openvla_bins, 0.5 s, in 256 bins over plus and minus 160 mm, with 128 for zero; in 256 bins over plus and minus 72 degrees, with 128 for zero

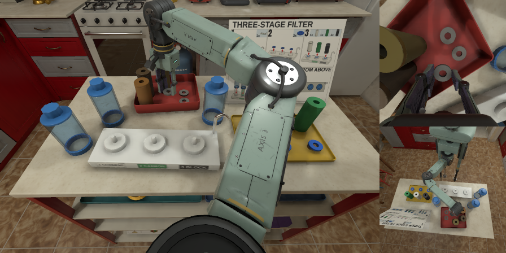R -82 -145 664, 0 67 74, 84 41 -37, 38. Base. Head 13 48. Camera 473, 0 -67 -74

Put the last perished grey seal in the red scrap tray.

127 148 150 128 128 128 71 128 128 128 128 128
